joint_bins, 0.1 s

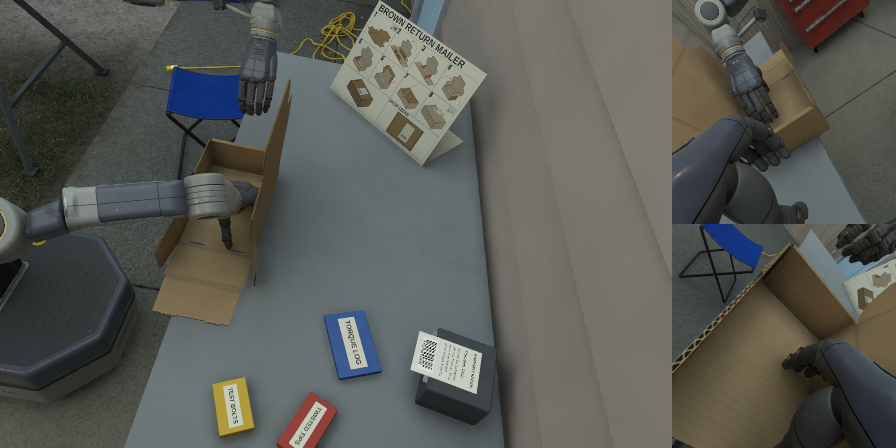R joints 14 69 -68 42 93 -66 -75, 633 -42 835, 15 2 -99, 4 100 2, 96, tips 16 -11 122, 21 100 126, 5 107 125, -12 107 122, -28 104 103. L joints 32 77 -58 42 95 -96 -79, 595 225 938, -2 -3 -100, -3 100 -3, 49, tips 15 -15 124, 21 -78 125, 4 -79 125, -12 -79 122, -27 -81 109. Torso joints 539. Base. Camera 793 -675 1663, 4 63 -77, 98 12 15

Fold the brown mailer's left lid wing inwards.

128 128 128 128 128 128 128 225 128 128 128 127 128 127 128 128 128 128 128 128 128 128 128 128 128 132 122 129 131 136 130 128 128 128 128 128 128 128 128 128 128 128 128 128 128 128 128 128 128 128
